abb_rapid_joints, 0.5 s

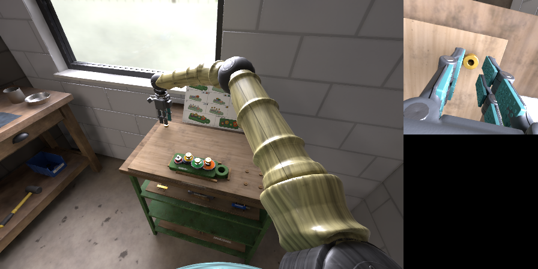R joints 104 24 46 55 124 69 -20, 986 -282 68, 0 0 -100, 63 -77 0, 29. Torso joints 676. Base. Head -29 40. Camera 124 -42 675, 67 -38 -64, -49 -87 0
MoveAbsJ [103.8,23.7,46.5,54.9,124.3,68.7,-19.8], vmax, fine, tool0;
g_MoveTo 29.4;
Set_torso [676.1];
Set_base [0.0,0.0,0.0];
Set_head [-29.4,39.8];

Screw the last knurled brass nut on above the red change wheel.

MoveAbsJ [102.1,23.4,46.5,54.5,123.9,67.2,-19.6], vmax, fine, tool0;
g_MoveTo 40.9;
Set_head [-29.3,39.8];
